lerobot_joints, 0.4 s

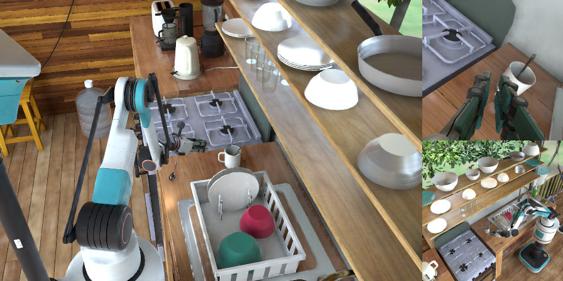R joints 20 61 162 -54 54 54, 665 -409 124, 33 -81 -48, -87 -46 19, 15. Torso joints 316. Camera -783 -115 1334, 76 -17 -62, -22 -98 0
{"j1.pos": 20.3, "j2.pos": 61.4, "j3.pos": 161.9, "j4.pos": -53.7, "j5.pos": 53.9, "j6.pos": 54.1, "grip.pos": 12, "t1.pos": 315.8}

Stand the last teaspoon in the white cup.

{"j1.pos": 20.4, "j2.pos": 57.3, "j3.pos": 159.0, "j4.pos": -34.6, "j5.pos": 55.0, "j6.pos": 34.9, "grip.pos": 25, "t1.pos": 315.8}
